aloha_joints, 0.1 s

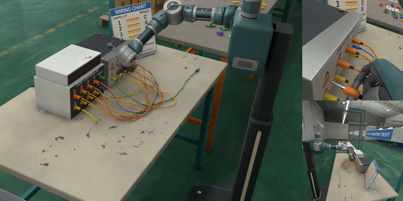R joints 87 8 -121 68 -111 94 -5, 629 -99 949, 37 -11 -92, -21 -98 4, 3, tips 20 34 106, 18 58 108, 7 45 63, -10 43 56, -22 42 51. Torso joints 807. Base. Camera 107 1688 1948, 16 -83 -53, -97 -24 7
[1.517, 0.143, -2.112, 1.189, -1.933, 1.634, -0.084, 0.03, 0.020, 0.034, 0.106, 0.018, 0.058, 0.108, 0.007, 0.045, 0.063, -0.010, 0.043, 0.056, -0.022, 0.042, 0.051, 0.807, 0.000, 0.000, 0.000]

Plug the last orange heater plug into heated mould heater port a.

[1.514, 0.137, -2.111, 1.162, -1.934, 1.626, -0.103, 0.00, 0.021, 0.044, 0.101, 0.020, 0.047, 0.102, 0.007, 0.045, 0.063, -0.010, 0.043, 0.056, -0.022, 0.042, 0.051, 0.807, 0.000, 0.000, 0.000]
